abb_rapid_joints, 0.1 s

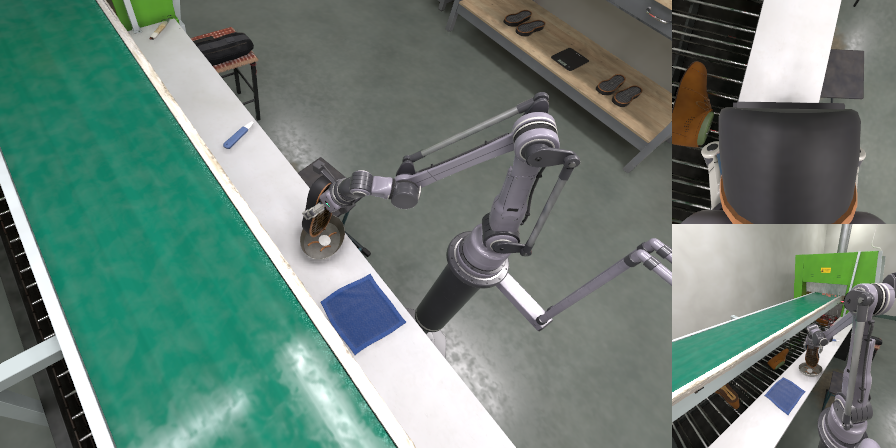R joints 43 12 138 -18 66 -142, 286 -360 174, 11 -48 -87, -98 -21 -1, 83. Camera 689 157 1115, -36 -39 -84, -82 57 9
MoveAbsJ [43.4,12.3,138.4,-17.7,65.6,-141.5], vmax, fine, tool0;
g_MoveTo 82.7;

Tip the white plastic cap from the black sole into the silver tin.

MoveAbsJ [42.9,11.9,139.0,-18.4,65.3,-140.8], vmax, fine, tool0;
g_MoveTo 73.9;
